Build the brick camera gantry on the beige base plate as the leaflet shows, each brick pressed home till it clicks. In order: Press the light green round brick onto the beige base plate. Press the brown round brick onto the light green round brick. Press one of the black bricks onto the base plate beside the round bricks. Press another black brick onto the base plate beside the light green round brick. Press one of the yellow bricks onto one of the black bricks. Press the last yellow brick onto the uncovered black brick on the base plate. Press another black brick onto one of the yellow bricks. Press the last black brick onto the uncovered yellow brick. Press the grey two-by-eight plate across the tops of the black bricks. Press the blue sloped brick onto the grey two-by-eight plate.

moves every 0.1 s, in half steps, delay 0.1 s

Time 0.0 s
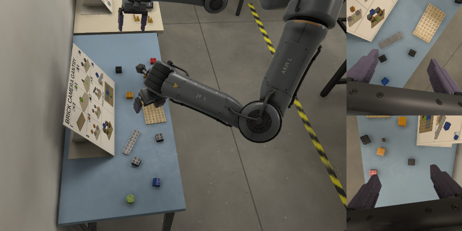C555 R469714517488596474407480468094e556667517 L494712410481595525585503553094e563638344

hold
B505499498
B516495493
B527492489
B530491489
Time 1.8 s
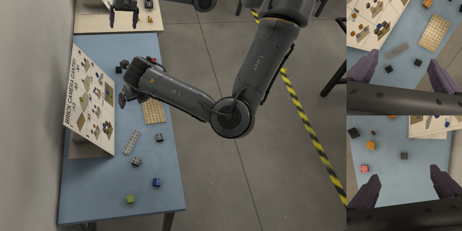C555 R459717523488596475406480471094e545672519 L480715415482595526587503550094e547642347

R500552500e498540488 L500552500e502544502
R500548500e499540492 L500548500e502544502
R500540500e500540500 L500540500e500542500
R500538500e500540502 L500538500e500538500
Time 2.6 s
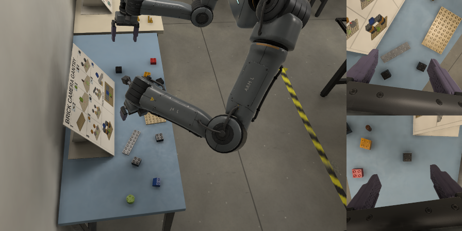C555 R459737523488596475406480472094e545690518 L480735415482595526587503550094e547660347

hold
hold
hold
hold
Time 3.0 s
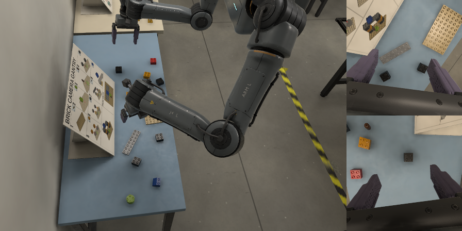C555 R459738523488596475406480471094e545692520 L480736415482595526587503550094e547662347

hold
hold
hold
Re491498509
R500502500500496502460e488498514 L499502496500496500460
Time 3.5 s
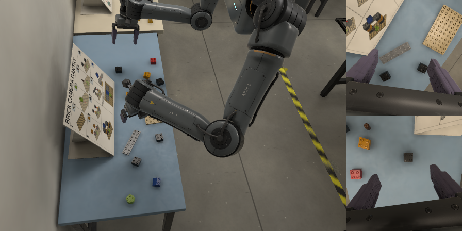C555 R459739523488596475406480472094e545692521 L480736415482595526587503550094e547662347

R504504497503476508460e498500500 L498512474497478494460
R511510492508450513460 L500524443497456490460
R514516488513426520500 L498536415494436489500
R516518488516412526500 L498546397492420487500
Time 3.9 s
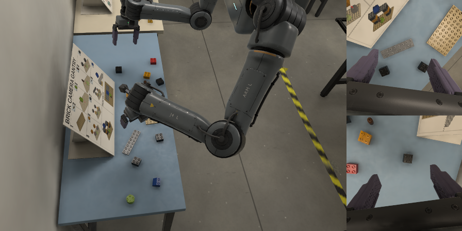C555 R460740522487596476419475446094e547692517 L480740406481596520572500569088e550662345

R516518488516410528500 L497548391492412489468
R511512492511442519500 L498546397493418493500
R504504497505480505500 L499528436495450497500
R498498500502498500460 L500508482498482500500
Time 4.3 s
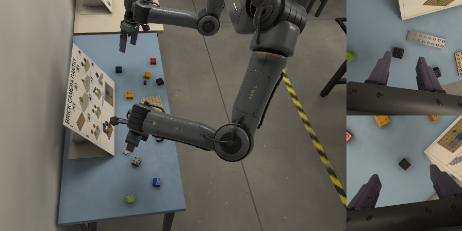C555 R463743520484596477462472412079e553692511 L479750384482598503520500598048e554663344

R498498502500500500464
hold
hold
hold
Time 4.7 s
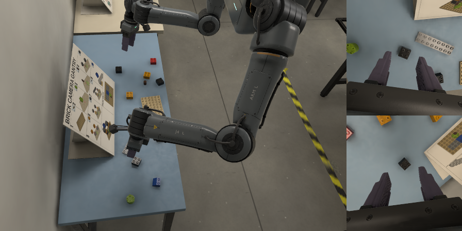C555 R463743520484596477463473411040e553692511 L479750383481598502516501599048e554663344

hold
L500500500
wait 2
R507510495511474507500 L499508480498486500500
R517518492526446513500 L498518460496468501500
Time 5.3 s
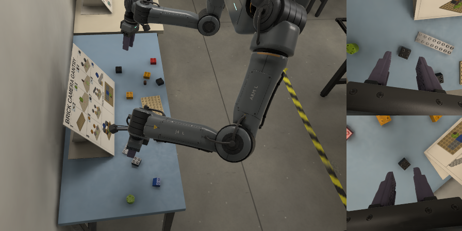C555 R463744520484597479470475408036e555693512 L479751382481598501512502599048e555663344

R526524486536424515500 L500526441496454501500
R526528486541408517500e551510549 L499530434496444503500
R526530484540402515500e550506552 L498530428495440505500
R528528480536402513500 L499530423495440507500
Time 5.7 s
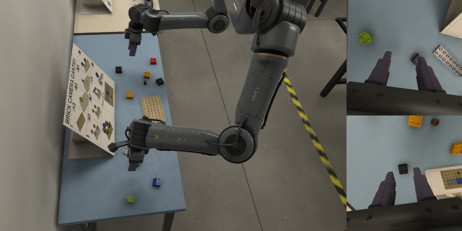C555 R468749517482598495527501404036e564695519 L478757369481598492477504597048e556664344

R528528480532400510500 L499532423495440509500
R527530478529398508500 L500532425493442511500e516516510
R527528476525398507500 L496528428494442513500
R529528476523400505500 L499528432494446513500
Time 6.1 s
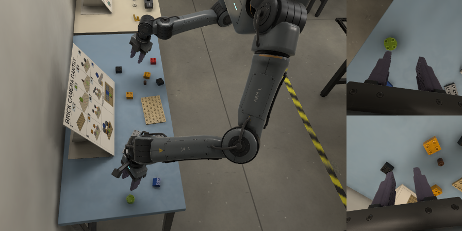C555 R475756511474597502590525464036e575694534 L478764350481596477432504573048e560667346

R529528476523400507500 L497522446496458513500
R527528476521402507500e520492546 L499514464497472508500
R524524481517418508500 L500508482497486505500
R516516484511438509500 L499502494498496502500
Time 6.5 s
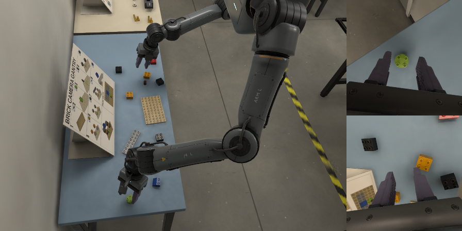C555 R481762506469595498588530536036e579692545 L478768341481594470416501555048e560669348

R507508493505466505500
R502502498
hold
hold
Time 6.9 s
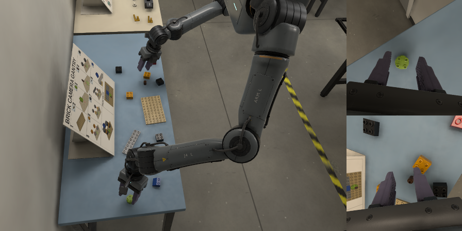C555 R482763505467594495581531550036e579692548 L478768341481594470416500555048e561669348

L500512502
L500526502
L502536502
L502540500
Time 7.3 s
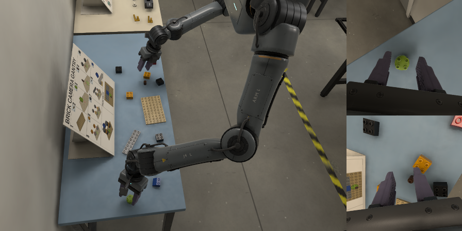C555 R482763505467594495581531549036e579692548 L478772342481594471416500555048e560670349

L502534500
L500522500
L500510500
hold
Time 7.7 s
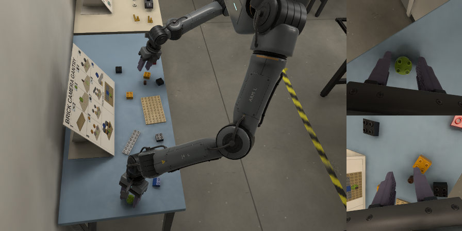C555 R482763505467594495581531549036e579692548 L478778342481594470416500555048e558672352

L500500500
L500500500500498500471
L500500500
hold
hold
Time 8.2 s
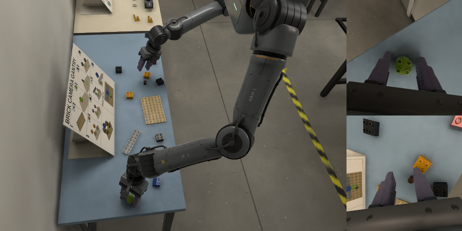C555 R482763505467594495581531549036e579692548 L478778342481594470416500554038e558672352

hold
hold
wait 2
L502474512500504500500
L506452531500506500500
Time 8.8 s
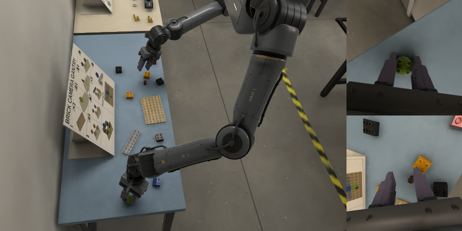C555 R482763505467594495581531549036e579692548 L478778342481594470416500554030e559671351

L513458565502512498500
L518474600502520498500
L520486618502522498500
L523494620502522498500
